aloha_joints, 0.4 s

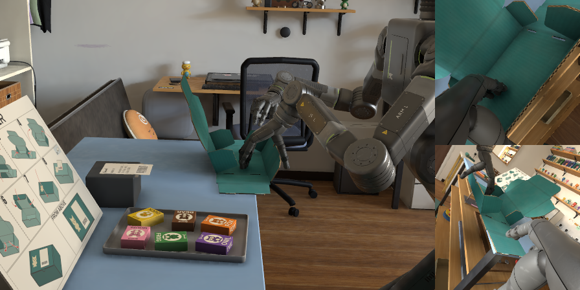R joints 2 43 10 98 101 -73 -65, 405 -311 900, 22 40 -89, 42 78 46, 96, tips 15 -13 123, 23 101 126, 6 107 125, -10 40 66, -22 39 60. L joints 40 26 -54 115 27 -90 44, 417 54 882, -8 3 -100, -95 29 8, 96, tips 16 12 123, 21 -105 124, 4 -106 125, -12 -107 122, -28 -103 103. Torso joints 324. Base. Camera 517 1486 1341, 2 -96 -27, -100 -3 3
[0.695, 0.457, -0.934, 2.015, 0.467, -1.575, 0.774, 1.00, 0.016, 0.012, 0.123, 0.021, -0.105, 0.124, 0.004, -0.106, 0.125, -0.012, -0.107, 0.122, -0.028, -0.103, 0.103, 0.042, 0.757, 0.167, 1.710, 1.758, -1.279, -1.135, 1.00, 0.015, -0.013, 0.123, 0.023, 0.101, 0.126, 0.006, 0.107, 0.125, -0.010, 0.040, 0.066, -0.022, 0.039, 0.060, 0.324, 0.000, 0.000, 0.000]

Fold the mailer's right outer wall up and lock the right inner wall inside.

[0.693, 0.451, -0.937, 1.985, 0.502, -1.592, 0.766, 0.91, 0.016, 0.012, 0.123, 0.021, -0.106, 0.124, 0.005, -0.093, 0.127, -0.013, -0.107, 0.121, -0.028, -0.104, 0.102, -0.026, 0.646, 0.247, 1.574, 1.891, -1.322, -1.377, 1.00, 0.015, -0.013, 0.123, 0.024, 0.106, 0.125, 0.006, 0.107, 0.125, -0.010, 0.040, 0.066, -0.021, 0.039, 0.060, 0.324, 0.000, 0.000, -0.001]
